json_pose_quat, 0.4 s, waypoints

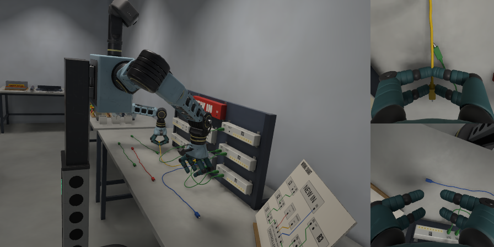R 288 -401 174, 2 1 -100, -30 95 0, 24, tips 19 -20 109, 19 20 109, -19 20 109, -19 -20 109. L 424 334 41, 1 3 -100, -96 28 0, 0, tips 19 4 107, 19 -6 107, -19 -11 108, -19 11 108. Base. Camera -184 -1214 589, 44 87 -22, 90 -43 9
{"right": {"position": [0.288, -0.401, 0.174], "rotation": [0.011, -0.150, 0.989, 0.003], "gripper": 0.024, "thumb": [0.019, -0.020, 0.109], "index": [0.019, 0.020, 0.109], "middle": [-0.019, 0.020, 0.109], "ring": [-0.019, -0.020, 0.109]}, "left": {"position": [0.424, 0.334, 0.041], "rotation": [0.015, -0.599, 0.801, 0.009], "gripper": 0.000, "thumb": [0.019, 0.004, 0.107], "index": [0.019, -0.006, 0.107], "middle": [-0.019, -0.011, 0.108], "ring": [-0.019, 0.011, 0.108]}, "base": [0.000, 0.000, 0.000]}

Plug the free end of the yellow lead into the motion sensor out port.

{"right": {"thumb": [0.019, -0.021, 0.108], "middle": [-0.019, 0.021, 0.109]}, "left": {"position": [0.316, 0.200, 0.088], "rotation": [0.014, -0.449, 0.893, 0.008], "thumb": [0.019, -0.009, 0.095], "index": [0.019, 0.014, 0.086], "middle": [-0.019, 0.010, 0.087], "ring": [-0.019, -0.010, 0.087]}}
